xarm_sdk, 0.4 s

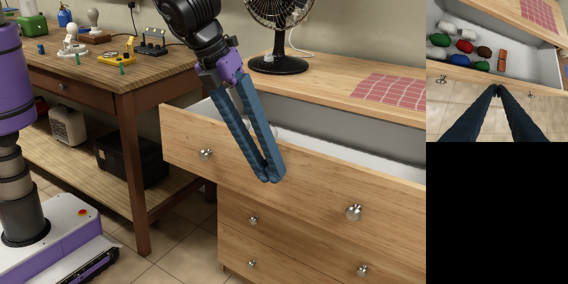R 193 -1052 864, 32 -28 -91, 1 -95 30, 0. Camera -464 -1398 1335, 69 54 -47, 61 -79 -1
arm.set_servo_cartesian([192.7, -1052.0, 864.1, 161.6, -17.4, 6.5])
arm.set_gripper_position(0)

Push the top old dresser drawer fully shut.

arm.set_servo_cartesian([269.1, -1052.3, 864.1, 161.2, -18.2, 6.8])
arm.set_gripper_position(1)
